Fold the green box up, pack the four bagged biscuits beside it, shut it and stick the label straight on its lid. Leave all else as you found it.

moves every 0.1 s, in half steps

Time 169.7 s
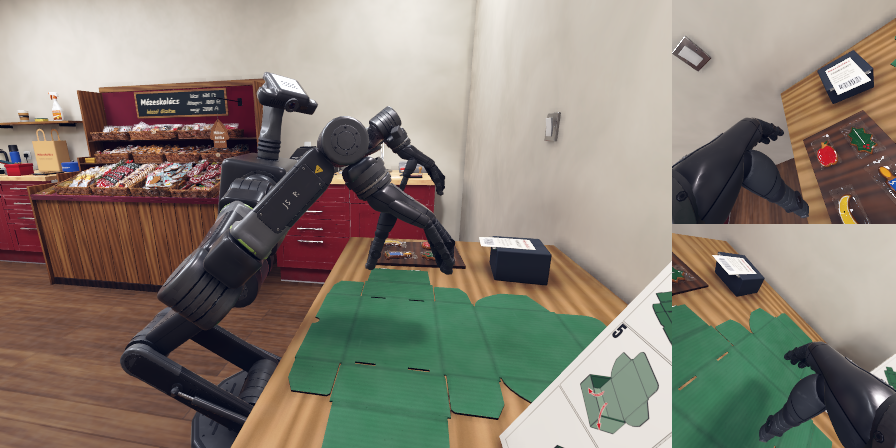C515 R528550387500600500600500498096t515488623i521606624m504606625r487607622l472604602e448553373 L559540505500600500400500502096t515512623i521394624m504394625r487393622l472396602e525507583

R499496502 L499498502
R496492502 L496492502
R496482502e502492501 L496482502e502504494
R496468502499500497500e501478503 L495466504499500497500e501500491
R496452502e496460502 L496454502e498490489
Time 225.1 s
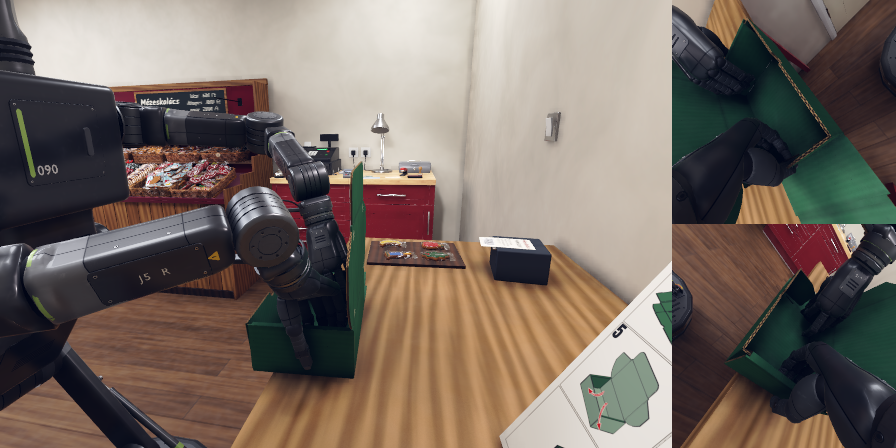C515 R489573362518597483520514597031t515524625i521570625m504569625r488571621l473573609e408531320 L497574415531589534497465594028t524459623i520446621m500384621r488406622l472429609e452497486

Rt501505500i500501500m500501500r500495500 L495532516
Rt502517499r499489497 Lt506484493
Rt502517498i501494500m500494501r499488496 Lm501502502
Rt502518497r500488496
Rt502521495r501488495
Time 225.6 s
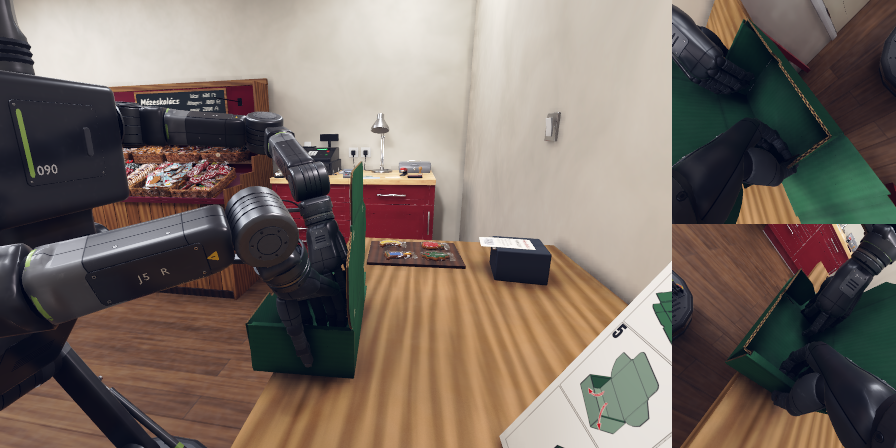C515 R489573361518597483520514597019t516532625i522567626m504567627r486563620l473572609e408531320 L497574415531589534498465594028t524459624i521446621m500384621r488406622l472429609e452497486

Rt502524493
Rt501524492i500498500r501489495
Rt500525492
Rt499525492
Rm500496499
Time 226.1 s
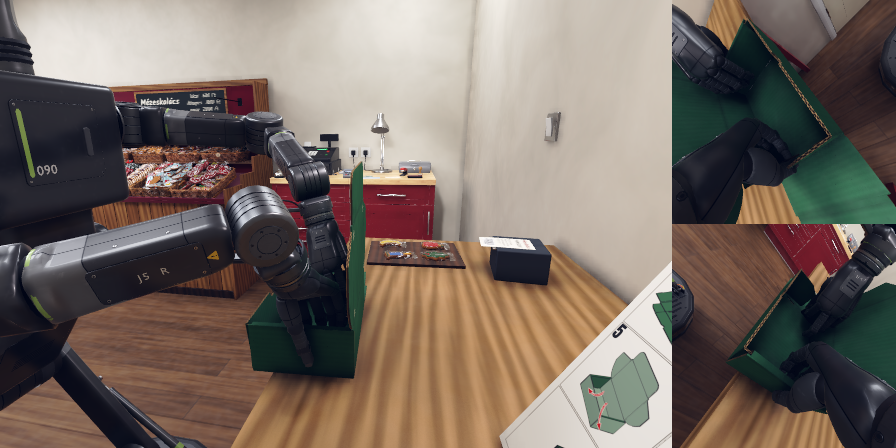C515 R489573361518597483520514597018t515534626i522567626m504567627r486563619l472572609e408531320 L497574415531589534498465594028t524459624i521446621m500384621r488406622l472429609e452497486

hold
hold
R501498506
hold
R501496506
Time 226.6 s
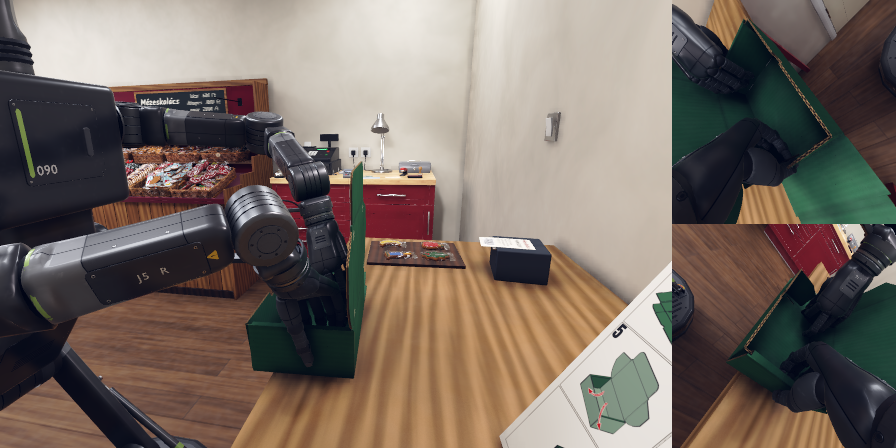C515 R489573361518597482520514597018t515534626i522567626m504567627r486563619l472572609e408531320 L497574415531589534498465594028t524459624i521446621m500385621r488406622l472429609e452497486

R503494507
hold
R503494507
hold
hold
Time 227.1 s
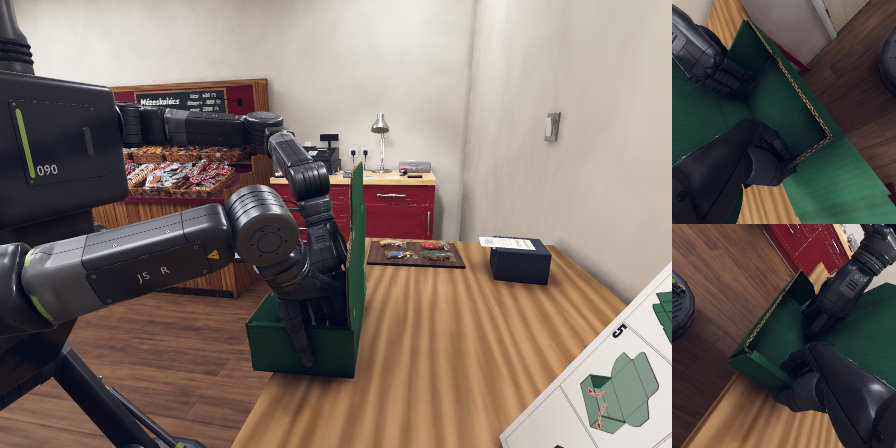C515 R489573361517597482520514597017t515534626i522567626m504567627r486562619l472572609e408531320 L497574415531589534498465594028t524459624i521446621m500385621r488406622l472429609e452497486

Rt499518493i499494500m500490498r503489495
Ri499492499m501489496
Rt499519493
Ri500495499m501492497r501491496
Rt500522493m500494498
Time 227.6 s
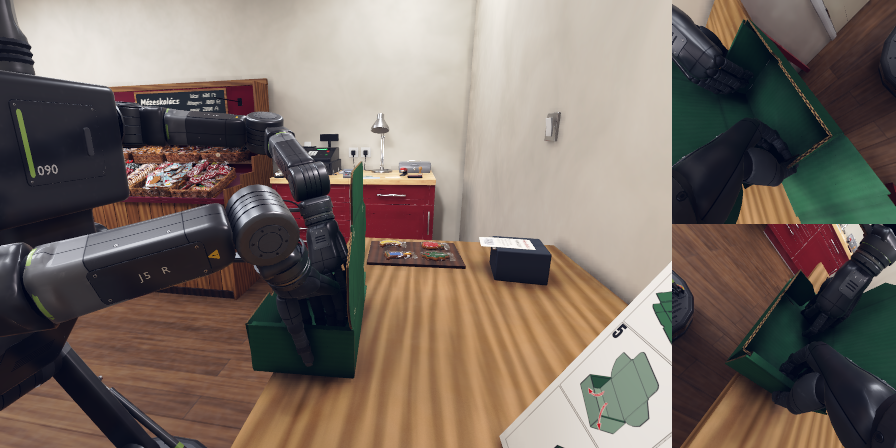C515 R489573362518597483520514597016t515532626i522564627m504563627r488560618l472572609e408531320 L497574415531589534498465594028t524459624i521446621m500385621r488406622l472429609e452497486

hold
hold
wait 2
R501494503
R501492503
R501490503
